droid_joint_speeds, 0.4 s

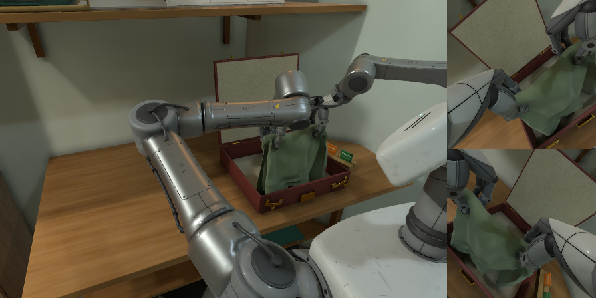R joints 109 74 -94 102 -79 57 -150, 600 -180 213, -9 1 -100, 93 36 -8, 3, tips 18 45 132, 20 64 136, 6 64 135, -12 59 131. L joints 97 41 -67 121 74 -96 100, 570 -23 213, -7 -4 -100, -100 -1 7, 4, tips 17 -42 134, 23 -63 136, 7 -62 135, -11 -60 131. Torso joints 547. Base. Camera -123 355 659, 82 -25 -52, -28 -96 1

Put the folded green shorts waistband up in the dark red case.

[-0.05, -0.08, -0.02, -0.10, -0.04, -0.04, 0.04, 1.00, 0.000, 0.000, 0.000, 0.000, 0.000, 0.000, 0.000, 0.000, 0.000, 0.000, 0.000, 0.000, -0.07, -0.01, -0.04, -0.11, -0.09, 0.09, -0.15, 1.00, 0.000, 0.000, 0.000, 0.000, 0.000, 0.000, 0.000, 0.000, 0.000, 0.000, 0.000, 0.000, 0.000, 0.000, 0.000, 0.000]
